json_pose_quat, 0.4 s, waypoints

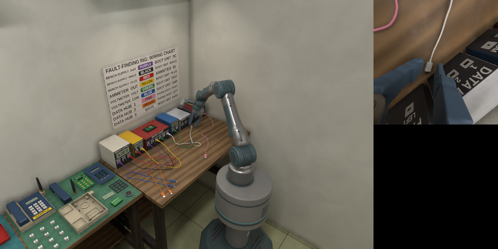R 615 -241 42, 26 20 -94, 76 56 33, 28. Base. Camera -512 1146 1087, 56 -66 -51, -77 -64 -1
{"arm": {"position": [0.615, -0.241, 0.042], "rotation": [0.072, 0.444, 0.880, 0.153], "gripper": 0.028}, "base": [0.000, 0.000, 0.000]}

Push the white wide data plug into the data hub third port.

{"arm": {"position": [0.618, -0.242, 0.013], "rotation": [0.077, 0.441, 0.881, 0.154], "gripper": 0.017}}
